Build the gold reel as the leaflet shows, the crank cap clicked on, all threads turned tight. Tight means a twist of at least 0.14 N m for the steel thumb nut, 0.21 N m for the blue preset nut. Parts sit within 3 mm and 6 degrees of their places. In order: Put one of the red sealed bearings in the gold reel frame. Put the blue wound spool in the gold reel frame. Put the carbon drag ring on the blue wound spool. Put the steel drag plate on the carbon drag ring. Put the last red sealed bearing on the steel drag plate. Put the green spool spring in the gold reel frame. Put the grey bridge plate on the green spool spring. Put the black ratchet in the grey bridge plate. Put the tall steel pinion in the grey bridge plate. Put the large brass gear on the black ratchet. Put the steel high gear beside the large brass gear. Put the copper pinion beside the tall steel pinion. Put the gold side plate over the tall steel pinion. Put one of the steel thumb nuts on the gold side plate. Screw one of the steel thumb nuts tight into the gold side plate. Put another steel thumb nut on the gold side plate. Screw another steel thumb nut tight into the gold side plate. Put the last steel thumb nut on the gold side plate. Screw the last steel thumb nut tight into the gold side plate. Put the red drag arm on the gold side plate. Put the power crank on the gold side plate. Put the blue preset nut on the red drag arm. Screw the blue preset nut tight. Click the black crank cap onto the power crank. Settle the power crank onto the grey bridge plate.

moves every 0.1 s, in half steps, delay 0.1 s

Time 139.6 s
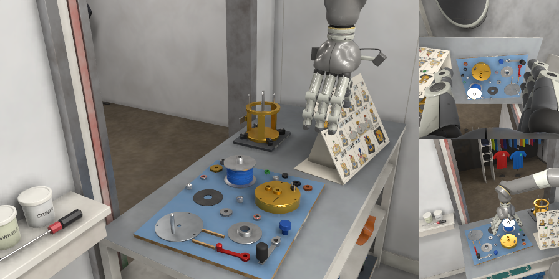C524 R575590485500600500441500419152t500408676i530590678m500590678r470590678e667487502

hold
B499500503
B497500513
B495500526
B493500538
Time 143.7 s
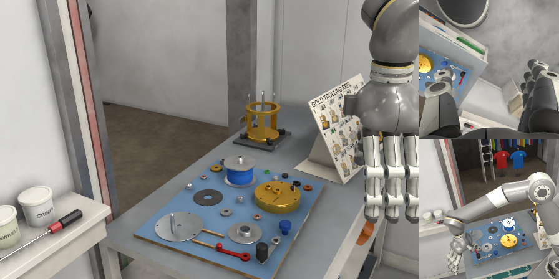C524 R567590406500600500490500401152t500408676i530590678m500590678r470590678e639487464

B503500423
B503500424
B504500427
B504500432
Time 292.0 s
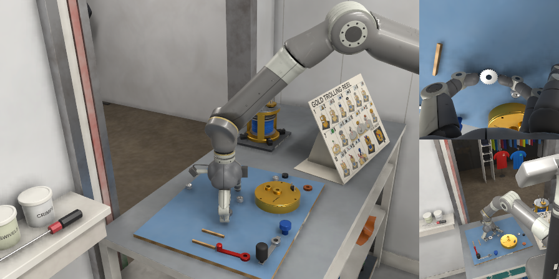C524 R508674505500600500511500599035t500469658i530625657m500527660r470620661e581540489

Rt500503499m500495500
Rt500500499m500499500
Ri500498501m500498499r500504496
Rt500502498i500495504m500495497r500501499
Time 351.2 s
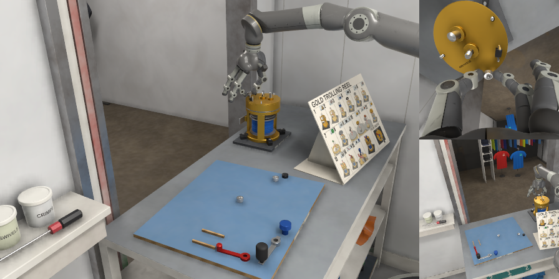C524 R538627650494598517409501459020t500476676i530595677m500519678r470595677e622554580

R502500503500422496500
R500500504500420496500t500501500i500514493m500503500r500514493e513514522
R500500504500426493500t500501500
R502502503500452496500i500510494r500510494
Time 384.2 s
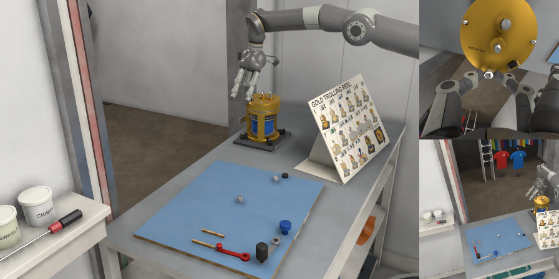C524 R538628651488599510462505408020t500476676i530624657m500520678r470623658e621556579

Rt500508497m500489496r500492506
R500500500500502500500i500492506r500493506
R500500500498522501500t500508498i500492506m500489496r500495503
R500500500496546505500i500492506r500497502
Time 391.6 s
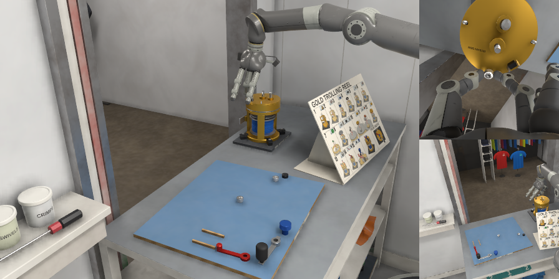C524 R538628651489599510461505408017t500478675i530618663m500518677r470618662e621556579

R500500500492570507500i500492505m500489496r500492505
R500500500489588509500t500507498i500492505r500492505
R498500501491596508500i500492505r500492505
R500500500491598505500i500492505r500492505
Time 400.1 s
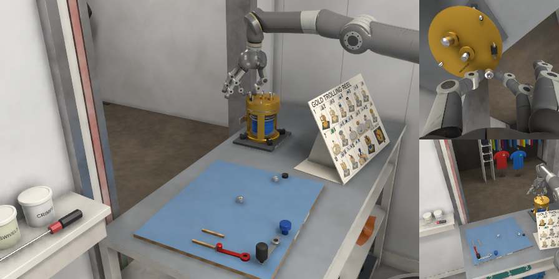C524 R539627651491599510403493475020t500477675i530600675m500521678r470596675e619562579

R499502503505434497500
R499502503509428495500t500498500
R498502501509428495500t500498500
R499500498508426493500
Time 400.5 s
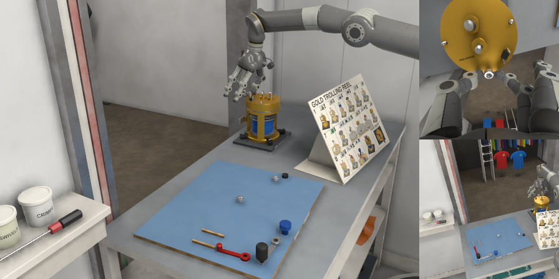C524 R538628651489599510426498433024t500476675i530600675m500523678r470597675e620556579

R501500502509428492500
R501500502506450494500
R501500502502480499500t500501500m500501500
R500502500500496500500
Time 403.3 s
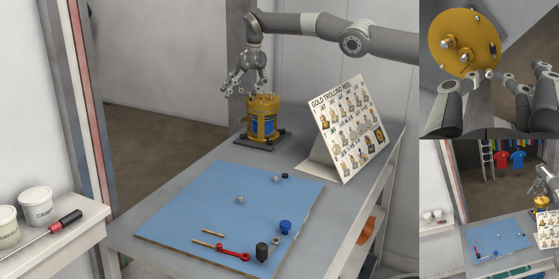C524 R539627651492599511401494484016t500480675i530595676m500519678r470604672e619565580

Rt500504499i500500499m500492497
R497502499499496503500t500501500i500501500m500499500r500500501
R497502499501486502500t500499500m500501500r500501500
R497502499503472501500t500497500i500501500m500502500
R497502499503456501500t500496500m500503499
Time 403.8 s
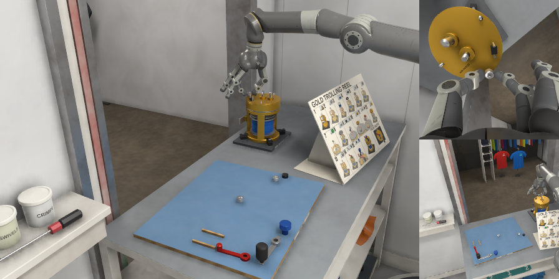C524 R539627651491599511403494477018t500479675i530596676m500521679r470604673e619561579

R498502501505440497500t500496500m500504500
R499502503507430496500t500497500m500503500e501488495
R498502501509426495500t500497500
R500500500509426492500
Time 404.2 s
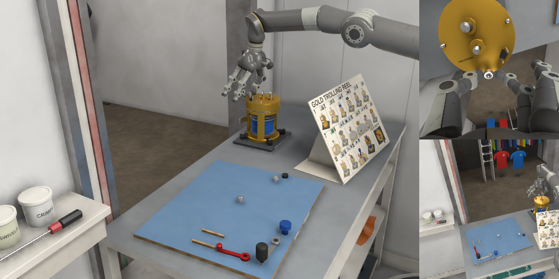C524 R538628651489599510423498436025t500475675i530596676m500524678r470604673e620557578

R501500502508426493500
R501502502506442494500t500501500
R500502500503472498500
R500502500502492499500
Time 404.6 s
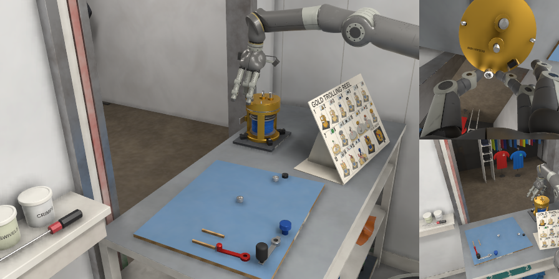C524 R538627651488599510461505408026t500474675i530596676m500524678r470604673e620556579

hold
hold
Rt500503501i500529481m500495500r500521484
R500502500
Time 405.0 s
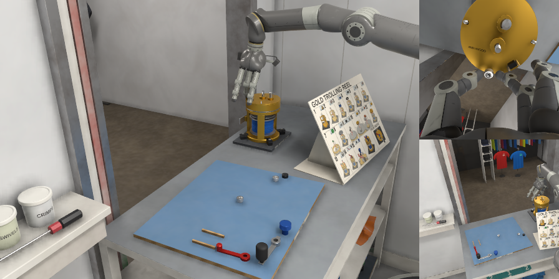C524 R538627651488599510463505407026t500475675i530597675m500524678r470605672e620556578

Rt500504501m500495500r500516487
Rt500500501m500495500
Rt500501500m500499500
Rt500504498i500499501m500494498r500498501
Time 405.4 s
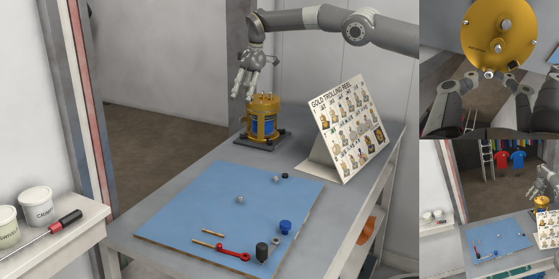C524 R538627651488599510462505407019t500477677i530624657m500519678r470624657e620556578

Rt500508497i500495504m500490496r500493506
Rt500509496i500491508m500488495r500492506
R500500500498510501500t500509497m500488496r500492506
R500500500497532502500i500492506r500492506
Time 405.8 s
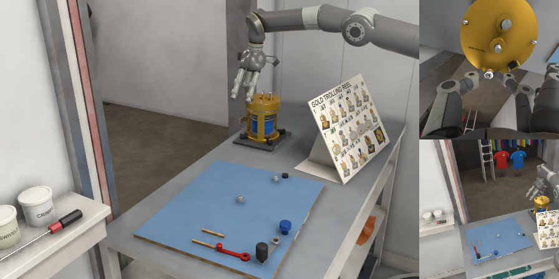C524 R538628651489599510461505408016t500478676i530618663m500518677r470617663e620556578

R500500500494558506500i500492506r500492505
R500500500492580510500i500492505r500492505
R500500500489592509500i500493504r500492505
R500500500490598506500i500495503r500492504
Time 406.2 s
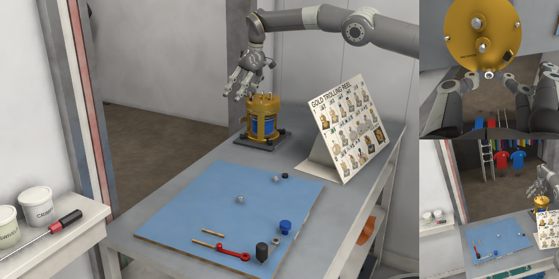C524 R539628651488599510422497437016t500479675i530608670m500519678r470608669e620555578

R497502499491590505500t500507498i500494504m500487495r500492504
R497502499495552503500i500494504r500493504
R499502498498516501500i500496502
Ri500500499r500496503
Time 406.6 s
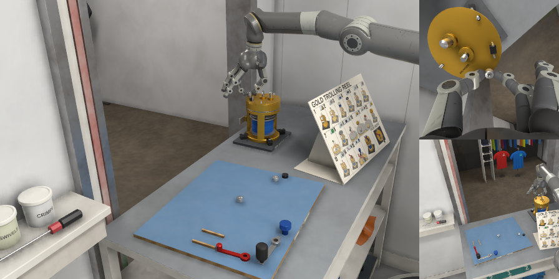C524 R539627651492599511402493484016t500479675i530602674m500519678r470599674e619563579

Ri500501499r500496502
Rt500504499i500499500m500490497r500498501
R497502499498498501500t500501500i500499501m500497499r500501499
R497502499500492500500t500499500m500501500r500503499
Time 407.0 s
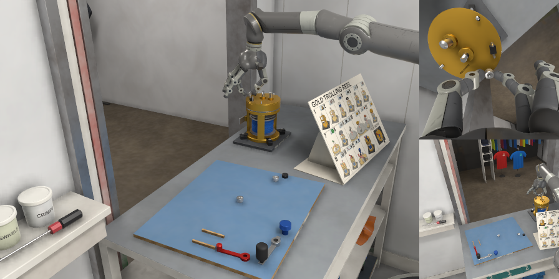C524 R539627651492599511402494484017t500479675i530601674m500519679r470595676e619562579

R497502499501476502500t500498500m500502500
R498502501503460501500t500496500m500503500
R500502500506444499500m500504500
R499502503507432496500t500497500
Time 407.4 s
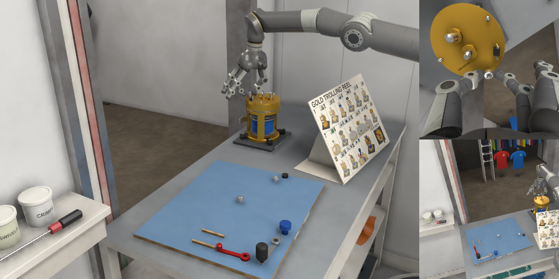C524 R538627650490599510407494463022t500477675i530601674m500522679r470598675e619559578

R498502501508426493500
R499502503508426493500t500498500
R501500502509428495500
R502500499509434495500t500501500
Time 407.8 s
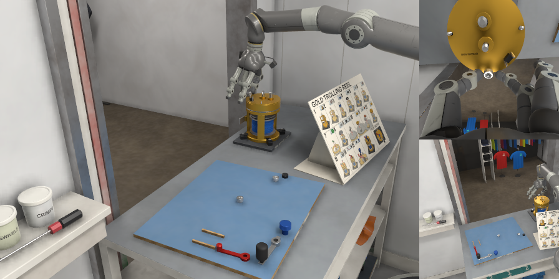C524 R538628651489599510441501419026t500474675i530600674m500524678r470598675e620557579

R502500499504460495500t500501500
hold
hold
hold
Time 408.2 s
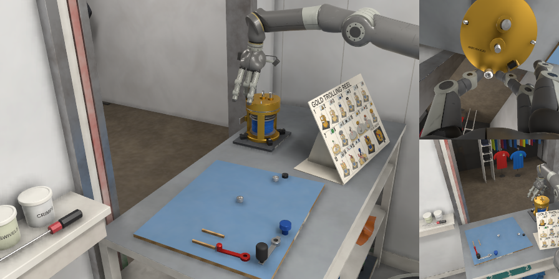C524 R538627651489599509463504407026t500475675i530600674m500524678r470598675e621556579

Rt500503501i500524482m500495500r500527482
hold
Rt500504501i500519486m500494500
Rt500499500m500494500
Rt500502499m500498499
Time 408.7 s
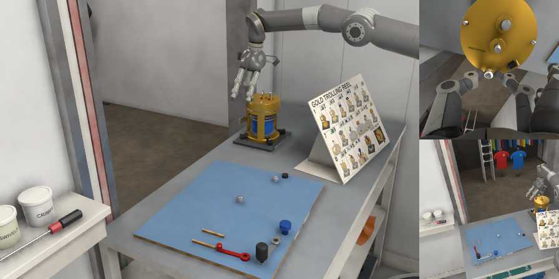C524 R539627651489599509462504408019t500477676i530623658m500520678r470623659e621556579

R498502501t500505498i500498502m500494497r500498502
Rt500509497i500494505m500490496r500493506
Rt500509497i500491508m500488496
R500500500501506502500i500492506r500492506
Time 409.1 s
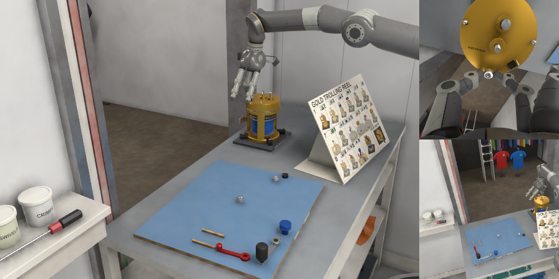C524 R538628651489599509462504408017t500478676i530623659m500518678r470622659e620557579

R500500500499526503500i500492506r500492506
R500500500496548505500i500492506m500488496r500492506
R498500501491572508500i500492505r500492505
R500500500489590509500i500492505r500492505
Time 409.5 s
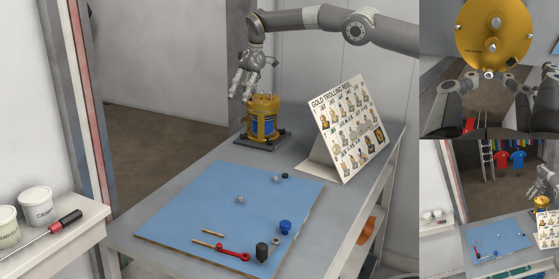C524 R538628651489599510445502417016t500478676i530612667m500518678r470612667e620555578

R500500500491596508500i500494504r500493504
R498500501491596505500i500493504r500492504
R497502499492566502500i500495502
R499502498497526502500i500498501r500494503
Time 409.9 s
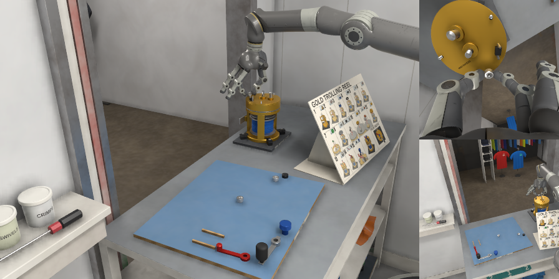C524 R538627651491599511404494473016t500479675i530604673m500519678r470603673e619560579

Ri500497501r500494502
Ri500496502m500487495
Rt500506499i500497501m500489496r500498501
R498502501500496500500t500502499i500501500m500495498r500502500
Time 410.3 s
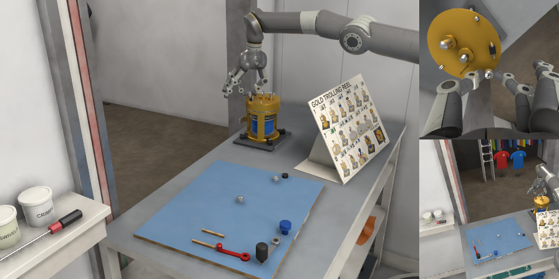C524 R539627651492599511401493485016t500479675i530598675m500519678r470595676e619562579

R498502501500494500500t500499500i500503499m500501500r500503499
R498502501501482502500t500498500i500503499m500502500
R500502500503466501500t500497500m500503500
R500502500504448500500t500496500m500503500
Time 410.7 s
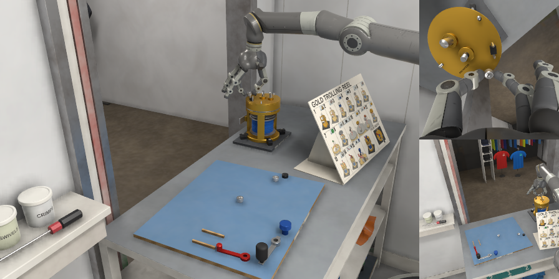C524 R538627651491599510403493478019t500478675i530601674m500520679r470597675e619561579

R498502501507434496500
R499502503509428495500
R499502503508428493500
R501500502508428493500t500498501
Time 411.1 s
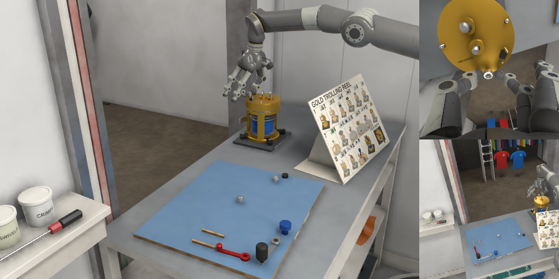C524 R538628651489599510423498437025t500475675i530601674m500523679r470597675e620556578

R500500500508430493500t500501500
R500502500506452494500m500501500
R500502500503482498500
hold
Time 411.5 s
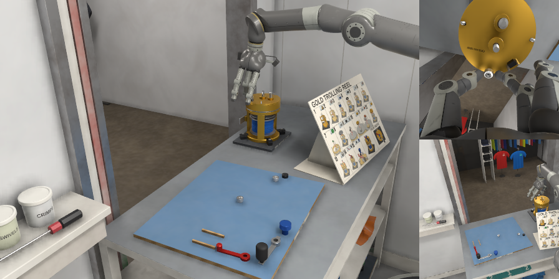C524 R538627651489599510461505408025t500474675i530601674m500523678r470598675e620557579

Rt500501500
Rt500501501i500518487m500498500r500522486
Rt500503501i500524483m500496500r500527482
Rt500503501m500495500
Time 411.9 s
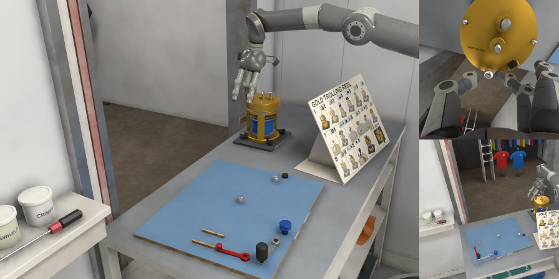C524 R538628651488599510462505408024t500475675i530605672m500522678r470603672e621555579

Rt500501500m500496500
Rm500500501
Rt500504499i500500499m500496499r500500501
Rt500507498i500497503m500491497r500493506
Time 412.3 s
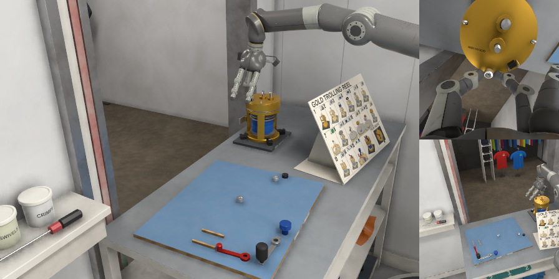C524 R538628651488599510462505408020t500476676i530624658m500519678r470624657e621555579

Rt500509497i500493506m500488495
Ri500492506r500490508
R500500500498518501500t500508497i500491507m500488496r500494504
R501500502495542503500i500493505r500496503
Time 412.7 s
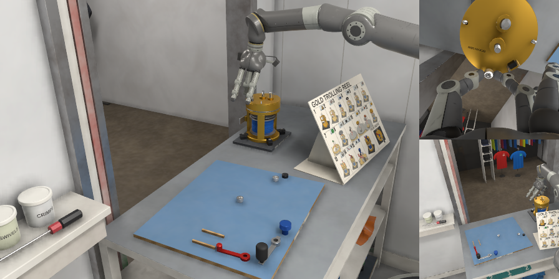C524 R538628651488599510462505408017t500478676i530617664m500518677r470613666e621555579

R500500500492566507500i500493504r500499501
R500500500490586511500i500496503r500501499
R500500500489596509500i500495503
R500500500490598506500
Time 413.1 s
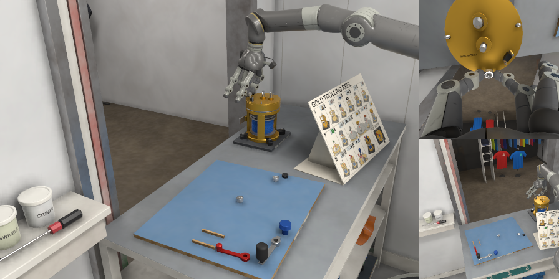C524 R538628651488599510424498435016t500479675i530608670m500519678r470608670e620556578

R499502498492576502500t500507498i500499500m500487495r500496502
R499502498497536502500
Rr500494503
R499502498500500500500r500494503
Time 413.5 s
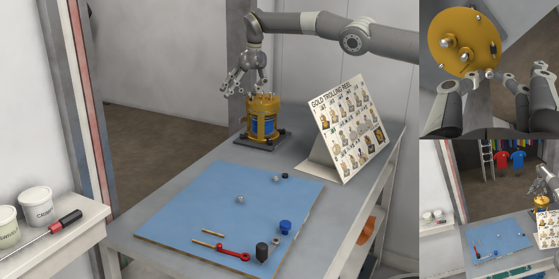C524 R539627651492599511402493484016t500479675i530600675m500519678r470605671e619562579

hold
Rr500495502
hold
Rt500503499i500504498m500493497r500499500
R497502499498496501500t500499500i500501500m500499500r500503499
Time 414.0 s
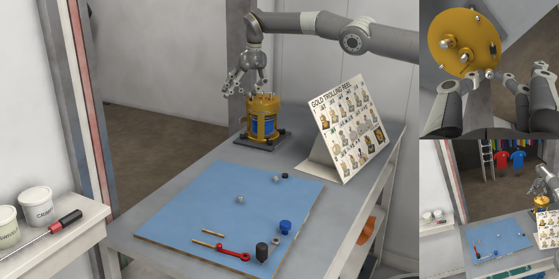C524 R539628651492599511401494484016t500479675i530601675m500519678r470597675e619563579

R497502499501486502500t500498500m500501500
R500502500501472502500t500497500m500503500
R499502498504454500500t500497500m500503499
R499502503505438497500t500497500i500503498m500504500r500501499
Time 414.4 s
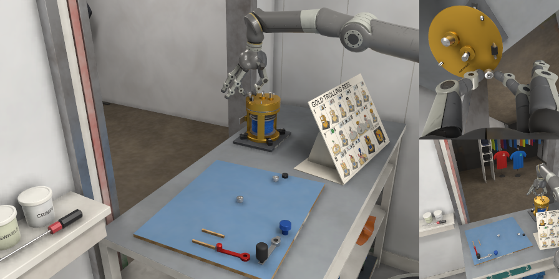C524 R539627650490599510404493474019t500478675i530600675m500521678r470600674e619559578

R499502503507428496500t500497501i500507496r500506497
R499502503509426495500t500497501
R500500500509426492500r500504498
R500500500509428492500
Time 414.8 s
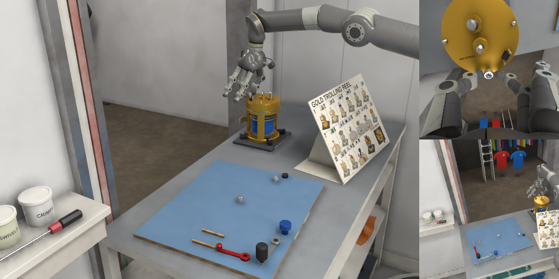C524 R538628651488599510429499429025t500475675i530603673m500524678r470605671e620556578

R500502500506444494500t500501500
R501502502503474498500
hold
hold
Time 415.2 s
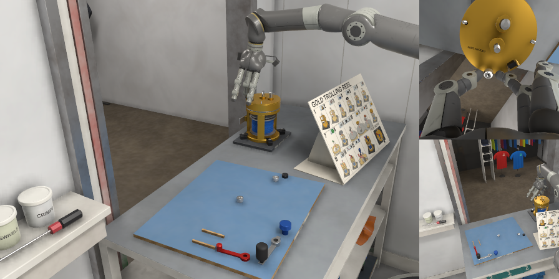C524 R538627651488599510462505407026t500474675i530605672m500524678r470606671e621555579

Rt500503500i500518486m500496500r500519486
Rt500504500i500519485m500495500
Ri500516487
Rt500498500m500496500
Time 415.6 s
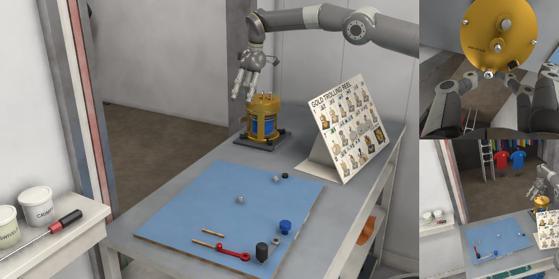C524 R538628651488599510462505407021t500476675i530616665m500521678r470620661e621555579

Rm500496500
R500502500t500502500m500497499
Rt500507498i500500499m500493497r500497503
Rt500509498i500495504m500489496r500492507
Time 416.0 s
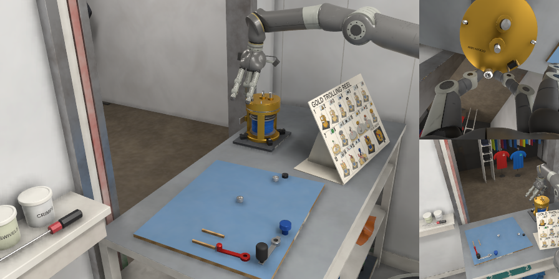C524 R538628650488599510462505407020t500475676i530621660m500519678r470624657e621555579

R501500502500504500500i500493506r500492507
R501500502497524502500i500494504r500491507
R500500500493546504500i500496503m500489496r500491506
R500500500492570507500t500506498i500496503m500490497r500493505
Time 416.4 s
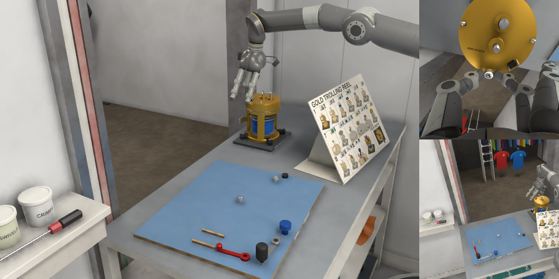C524 R538628651489599510455504411017t500478675i530612667m500518677r470616665e621556579

R500500500491588508500t500507498i500494504m500489496r500493505
R500500500491598508500i500497502r500492505
R498502501491598505500m500487495r500496502
R499502498493570504500i500499500
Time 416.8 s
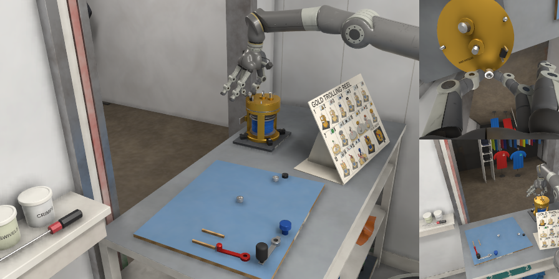C524 R539628651490599510411496454016t500479675i530607671m500519678r470606671e620557578

R499502498497528502500i500499500r500498501
Ri500498501r500495502
Ri500495503
Rt500505499m500488496
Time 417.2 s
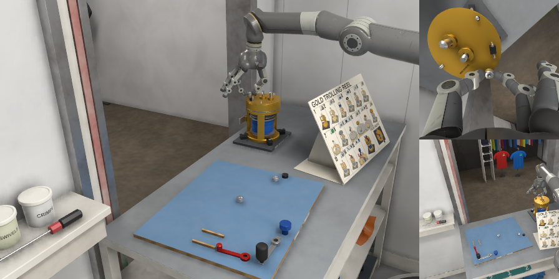C524 R539627651492599511401494484016t500479675i530606671m500519678r470602673e619563579

Rt500502499i500499500m500495498r500501500
R498502501498496501500t500499500i500503498m500501500r500503499
R497502499501482502500t500498500m500502500
R500502500503468501500t500497500m500503500
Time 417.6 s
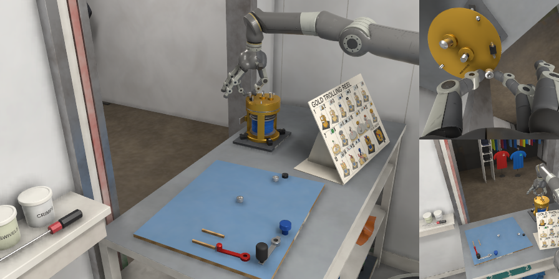C524 R539627651492599510402494483018t500479675i530603673m500520678r470601674e619565580

R499502498504450500500t500497500
R499502503505436497500
R499502503509428495500t500497501
R498502501509426495500
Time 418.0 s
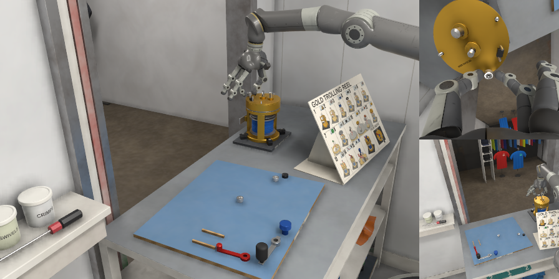C524 R539628650489599510414496450023t500476675i530605672m500523678r470602673e620557579

R499500498508428493500
R501500502509428492500
R501502502506450494500t500501500
R501502502502480499500m500501500
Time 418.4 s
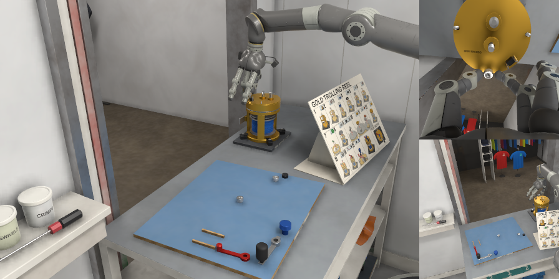C524 R538628651489599510454504411024t500475675i530605672m500522678r470602673e621555579

R500502500500496500500
hold
Ri500512492m500500501r500513492
Rt500504501i500520485m500496501r500523484
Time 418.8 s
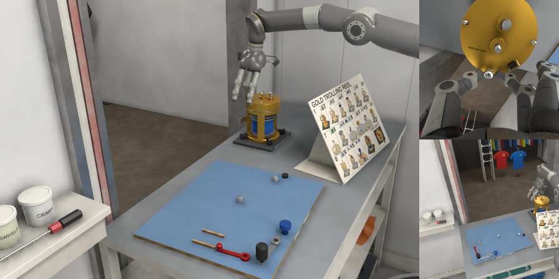C524 R538628651488599510463505407023t500475675i530605672m500522678r470602673e621555579

hold
Rt500499500m500495500
Rm500494500
Rt500504499i500501500m500496499r500501499
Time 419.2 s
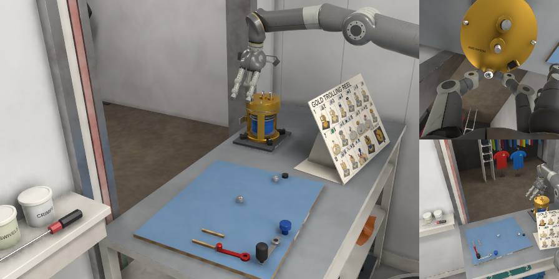C524 R539627651488599510462505407019t500477676i530624658m500520678r470623658e621555579

Rt500509498i500495504m500493497r500496504
Rt500512497i500493506m500489495r500493506
R499502503500502500500i500490508r500493506
R498502501498518501500t500509497i500493505m500488496r500492506
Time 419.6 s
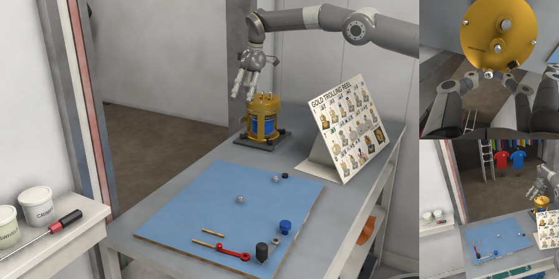C524 R539628651488599510462505407017t500478676i530618663m500518678r470621660e621555579

R500502500496540505500i500495503r500492506
R500502500494564506500i500499501r500492506
R500502500491584508500i500501499r500492505
R498502501489596509500m500487495r500493505
